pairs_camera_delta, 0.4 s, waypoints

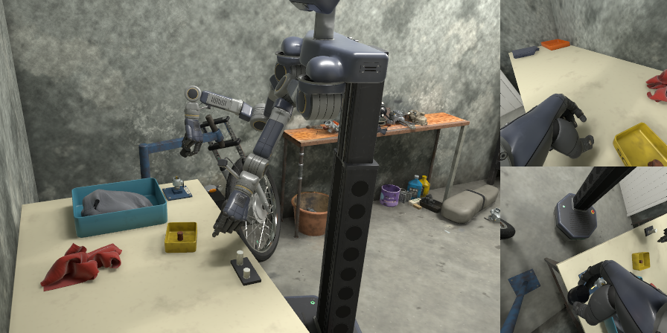R -267 -73 1866, -54 69 48, 60 72 -36, 27, tips 15 26 124, 24 69 125, 6 68 125, -10 43 56, -22 42 51. L -106 195 1372, -55 77 32, -1 -40 92, 16, tips 15 -26 124, 15 -69 125, 7 -44 74, -10 -41 66, -21 -39 59. Base. Camera 1602, 3 -92 -39

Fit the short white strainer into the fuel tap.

R: position x=+0 y=+0 z=+0 grip=-15 thumb thumb_x=+3 thumb_y=+26 thumb_z=-9 index index_x=-2 index_y=-14 index_z=-4 middle middle_x=+0 middle_y=-12 middle_z=-4 ring ring_x=+0 ring_y=-1 ring_z=+0 little little_x=+1 little_y=+0 little_z=+0 | L: position x=+22 y=+6 z=-13 rotation rx=+0.1 ry=-8.0 rz=-4.0 grip=+1 thumb thumb_x=+0 thumb_y=+0 thumb_z=+0 index index_x=+0 index_y=+0 index_z=+0 middle middle_x=+0 middle_y=+0 middle_z=+0 ring ring_x=+0 ring_y=+0 ring_z=+0 little little_x=+0 little_y=+0 little_z=+0 | base forward=+0 left=+0 turn_left=+0.0
